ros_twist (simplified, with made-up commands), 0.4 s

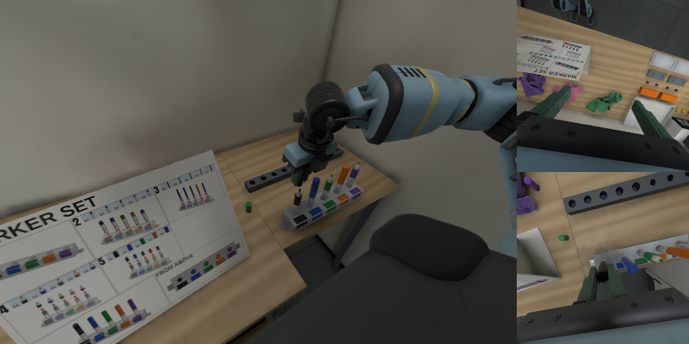R 439 -323 170, 16 -2 -99, -4 -100 2, 19. L 464 374 490, 0 0 -100, 0 100 0, 110. Base. Head -31 42. Camera 182 -43 525, 63 -38 -67, -51 -86 0

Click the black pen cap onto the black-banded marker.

right_twist: {linear: {x: -0.020, y: 0.016, z: -0.001}, angular: {x: 0.00, y: 0.00, z: 0.00}}
right_gripper: {position: 0.000}
left_twist: {linear: {x: 0.000, y: 0.000, z: 0.000}, angular: {x: 0.00, y: 0.00, z: 0.00}}
left_gripper: {position: 0.110}
cmd_vel: {linear: {x: 0.000, y: 0.000}, angular: {z: 0.000}}
head: {pan: 0.00, tilt: 0.00}
